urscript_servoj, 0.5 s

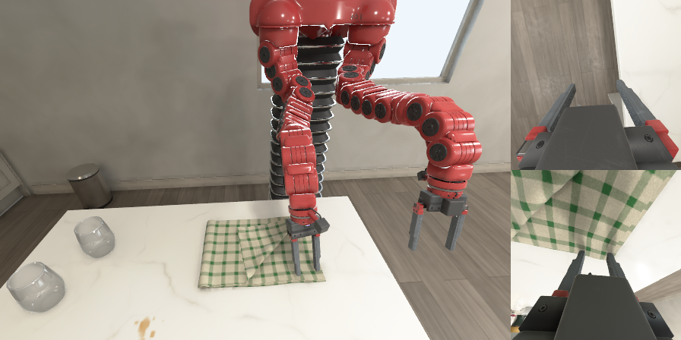R joints -37 20 27 8 32 -27 161, 766 -164 24, 38 7 -92, -20 98 0, 42. L joints -40 27 26 5 11 -29 -11, 770 134 96, 31 -2 -95, -6 -100 0, 80. Torso joints 759. Camera 1119 -306 582, -82 3 -57, 5 100 -2
servoj([-0.6378, 0.3501, 0.4732, 0.1452, 0.5558, -0.4731, 2.8156]) # right
rq_move(121) # right
servoj([-0.7000, 0.4712, 0.4452, 0.0898, 0.1945, -0.5066, -0.2005]) # left
rq_move(0) # left
set_torso([0.759])

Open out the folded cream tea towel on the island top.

servoj([-0.6352, 0.3485, 0.4731, 0.1445, 0.5630, -0.4720, 2.8094]) # right
servoj([-0.7020, 0.4707, 0.4474, 0.0906, 0.1971, -0.5077, -0.2022]) # left
